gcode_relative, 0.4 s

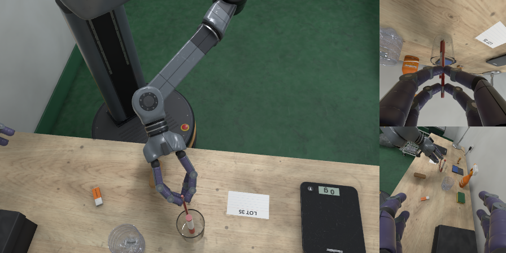R 446 -517 335, 61 45 -65, 76 -56 32, 151, tips 22 -87 176, 22 87 176, -22 87 176, -22 -87 176. L 737 -181 159, 78 -22 -59, 27 96 0, 0, tips 22 9 175, 22 -7 175, -22 -11 177, -22 12 177. Camera 1031 -302 981, -47 28 -84, 60 80 -7

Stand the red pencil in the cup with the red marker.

T2 G91 G1 X1.0 Y0.2 Z-11.5
